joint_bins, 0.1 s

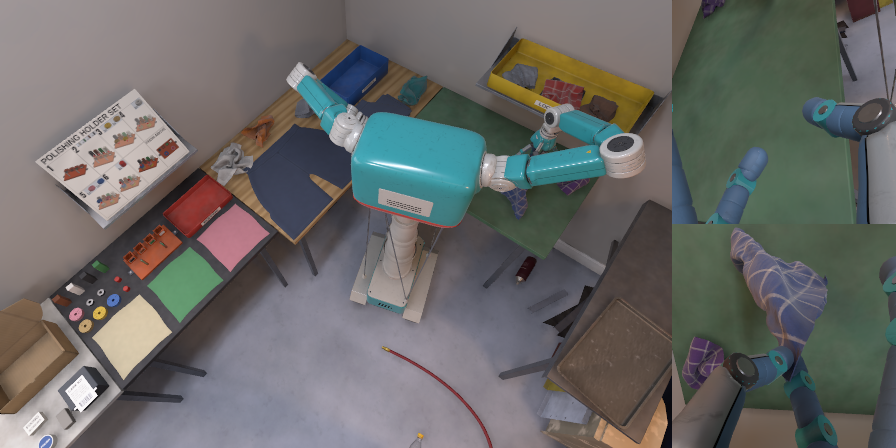R joints 11 126 -16 137 115 -63 6, 262 -406 1142, -1 0 -100, 87 49 0, 0, tips 0 -1 123, 75 0 122, 0 6 128, -85 0 118. L joints 76 72 -123 118 -154 -28 -53, 310 178 993, 0 -90 -44, -98 -8 17, 36, tips 0 25 123, 95 0 110, 0 -25 123, -97 0 108. Torso joints 577. Base. Camera -792 -85 2350, 40 22 -89, 35 -93 -8

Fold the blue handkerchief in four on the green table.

139 134 122 126 138 124 120 0 128 128 128 128 128 128 128 128 128 128 128 128 128 128 128 128 128 128 128 74 128 128 128 128 128 128 128 128 128 128 128 128 128 128 128 128
